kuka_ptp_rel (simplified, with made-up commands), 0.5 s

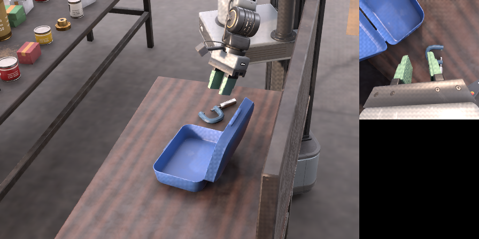R joints -75 35 91 -31 38 70, 259 529 130, 39 23 -89, 46 -89 -3, 35. Torso joints 366. Camera 568 1727 923, -13 -80 -59, -98 19 -4

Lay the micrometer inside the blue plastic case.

PTP_REL {A1 -0.03, A2 0.25, A3 8.20, A4 -0.67, A5 -1.73, A6 11.31}
